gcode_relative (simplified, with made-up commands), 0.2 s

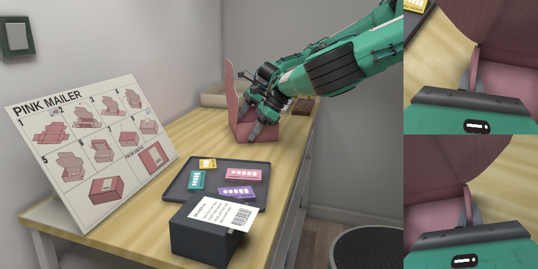R 678 -139 37, 55 15 -82, 27 -96 0, 9. L 614 72 25, 53 15 -83, 27 -96 1, 9. Base. Camera 545 1101 407, 22 -91 -34, -97 -22 -4

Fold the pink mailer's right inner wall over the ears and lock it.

T1 G91 G1 X-0.1 Y0.1 Z-9.7 A0.1 B-0.1 C0.2 S7.8
T2 G91 G1 X0.0 Y0.0 Z0.0 A0.0 B0.0 C0.0 S7.8
